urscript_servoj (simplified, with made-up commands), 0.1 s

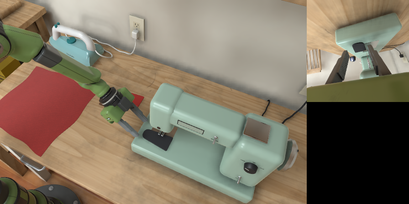R joints -10 59 88 -96 42 119, 577 -34 90, 50 -50 -71, 71 71 0, 53. Camera 469 -416 788, 21 55 -81, 94 -33 2
servoj([-0.1812, 1.0277, 1.5337, -1.6689, 0.7266, 2.0686])
rq_move(125)

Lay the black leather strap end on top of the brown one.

servoj([-0.1735, 1.0454, 1.5029, -1.6509, 0.7287, 2.0460])
